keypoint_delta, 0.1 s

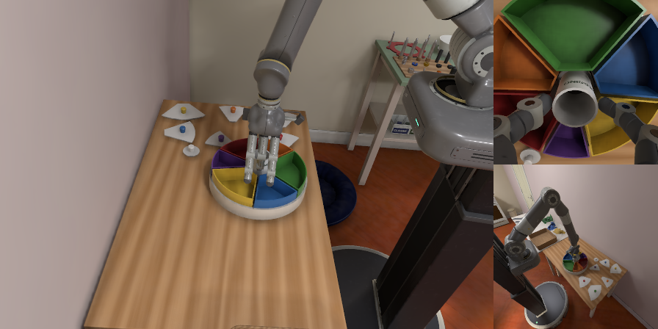R 103 695 860, 0 100 -1, -9 -1 -100, 59, tips 0 -43 176, 30 124 158, 0 40 178, -30 119 162. Camera 812, 6 65 76, 100 -9 0

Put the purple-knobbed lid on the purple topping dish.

R500477500500501504500501495t500500500i500500500m500500500r500505496
